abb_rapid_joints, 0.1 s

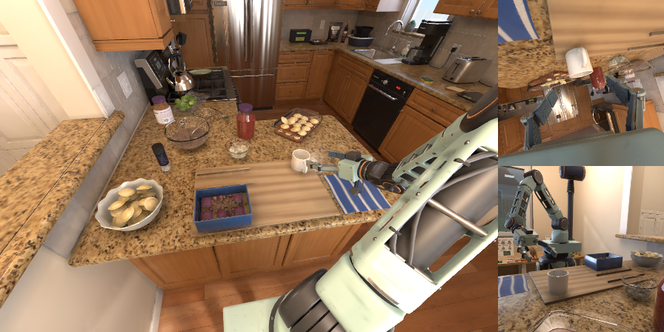R joints 67 36 16 117 87 52 32, 526 -258 1050, 85 31 -43, -34 94 0, 112. Torso joints 411. Base. Camera 2 122 1552, 72 -12 -68, -16 -99 0
MoveAbsJ [66.7,36.0,16.1,116.7,86.9,51.9,32.0], vmax, fine, tool0;
g_MoveTo 112.1;
Set_torso [410.8];
Set_base [0.0,0.0,0.0];

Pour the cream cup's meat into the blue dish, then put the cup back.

MoveAbsJ [67.3,34.6,15.7,116.8,85.3,53.1,33.7], vmax, fine, tool0;
Set_base [0.0,-0.2,0.0];
